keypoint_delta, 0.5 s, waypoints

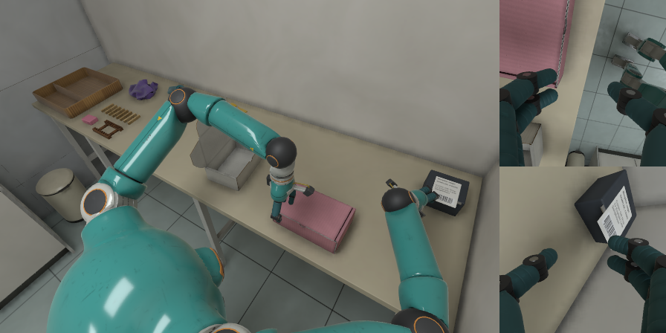R 447 730 504, 60 68 43, 66 -72 22, 52, tips 0 -35 145, 12 34 146, -12 34 146. L 34 670 476, 2 100 4, -44 4 -90, 52, tips 0 35 146, 12 -34 147, -12 -34 147. Base. Camera 855, -7 71 70, 100 10 0

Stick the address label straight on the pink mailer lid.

R557548504547465518494434547t500500500i500500500m500500500 L500500500498500496502500504t500500500i500499500m500500500 B500500500
